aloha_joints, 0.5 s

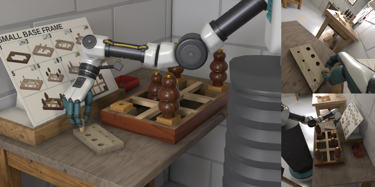R joints 44 -1 54 34 -83 -69, 593 -119 51, 0 0 -100, 35 94 0, 17, tips 15 31 124, 23 64 125, 6 62 125, -10 40 66, -21 40 59. Torso joints 404. Base. Camera 198 1011 566, 17 -93 -34, -98 -18 -1
[0.760, -0.020, 0.943, 0.590, -1.453, -1.205, 0.18, 0.015, 0.031, 0.124, 0.023, 0.064, 0.125, 0.006, 0.062, 0.125, -0.010, 0.040, 0.066, -0.021, 0.040, 0.059, 0.404, 0.000, 0.000, 0.000]

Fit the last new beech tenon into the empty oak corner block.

[0.760, -0.020, 0.944, 0.590, -1.453, -1.205, 0.00, 0.015, 0.034, 0.124, 0.023, 0.057, 0.125, 0.006, 0.059, 0.125, -0.010, 0.040, 0.065, -0.021, 0.039, 0.059, 0.404, 0.000, 0.000, 0.000]
